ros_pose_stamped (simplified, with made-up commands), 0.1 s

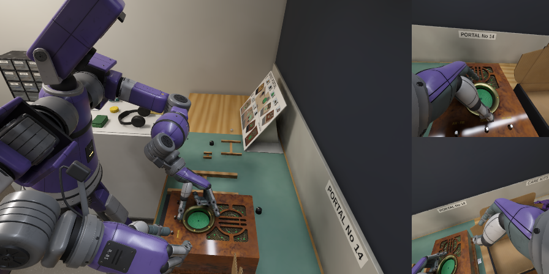R 420 -390 1254, 35 62 -71, 87 -50 -1, 17, tips 15 24 125, 15 69 126, 6 44 74, -10 40 66. L 445 -193 1061, 11 -60 -79, -98 -18 0, 64, tips 15 7 125, 15 -100 125, 7 -43 74, -10 -40 66. Base. Camera 483 -619 1641, -5 81 -58, 100 7 2
right_pose: {position: {x: 0.4200, y: -0.3899, z: 1.2537}, orientation: {x: -0.800, y: -0.463, z: -0.330, w: 0.195}}
right_gripper: {position: 0.0174}
right_thumb: {thumb_x: 0.0148, thumb_y: 0.0238, thumb_z: 0.1246}
right_index: {index_x: 0.0155, index_y: 0.0688, index_z: 0.1257}
right_middle: {middle_x: 0.0063, middle_y: 0.0436, middle_z: 0.0742}
right_ring: {ring_x: -0.0100, ring_y: 0.0404, ring_z: 0.0658}
left_pose: {position: {x: 0.4447, y: -0.1932, z: 1.0609}, orientation: {x: 0.726, y: -0.606, z: 0.249, w: 0.207}}
left_gripper: {position: 0.0637}
left_thumb: {thumb_x: 0.0154, thumb_y: 0.0070, thumb_z: 0.1246}
left_index: {index_x: 0.0151, index_y: -0.1005, index_z: 0.1254}
left_middle: {middle_x: 0.0067, middle_y: -0.0430, middle_z: 0.0736}
left_ring: {ring_x: -0.0097, ring_y: -0.0402, ring_z: 0.0656}
base: {forward: 0.0000, left: 0.0000, turn_left: 0.000}

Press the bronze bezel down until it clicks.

right_pose: {position: {x: 0.4199, y: -0.3901, z: 1.2539}, orientation: {x: -0.799, y: -0.463, z: -0.330, w: 0.195}}
right_gripper: {position: 0.0175}
right_thumb: {thumb_x: 0.0152, thumb_y: 0.0238, thumb_z: 0.1247}
right_index: {index_x: 0.0153, index_y: 0.0690, index_z: 0.1257}
right_ring: {ring_x: -0.0100, ring_y: 0.0404, ring_z: 0.0659}
left_pose: {position: {x: 0.4446, y: -0.1937, z: 1.0634}, orientation: {x: 0.716, y: -0.636, z: 0.218, w: 0.187}}
left_gripper: {position: 0.0503}
left_thumb: {thumb_x: 0.0154, thumb_y: -0.0034, thumb_z: 0.1246}
left_index: {index_x: 0.0151, index_y: -0.0901, index_z: 0.1255}
left_middle: {middle_x: 0.0067, middle_y: -0.0430, middle_z: 0.0737}
left_ring: {ring_x: -0.0098, ring_y: -0.0409, ring_z: 0.0650}
base: {forward: 0.0000, left: 0.0001, turn_left: 0.000}
